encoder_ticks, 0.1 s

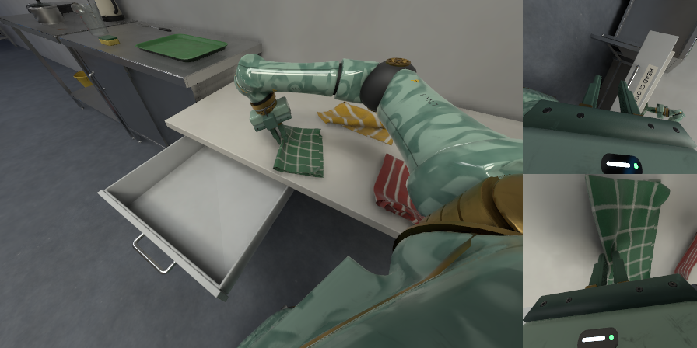R joints 107 47 -93 88 143 -146 -45, 541 -356 834, -27 -35 -90, -54 -72 44, 12. L joints 34 98 -79 123 -113 -25 89, 379 338 703, 62 -57 -54, 40 -37 84, 32. Torso joints 167. Base. Head -35 50. Camera 211 -44 1194, 53 -37 -77, -57 -82 0
3264,2584,985,3050,3673,389,1538,12,2431,3162,1149,3452,767,1768,3057,32,167,0,0,2048,1651,2617

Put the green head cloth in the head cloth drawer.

3273,2559,966,3054,3628,418,1450,7,2430,3160,1149,3450,767,1768,3057,32,168,0,0,2048,1653,2617
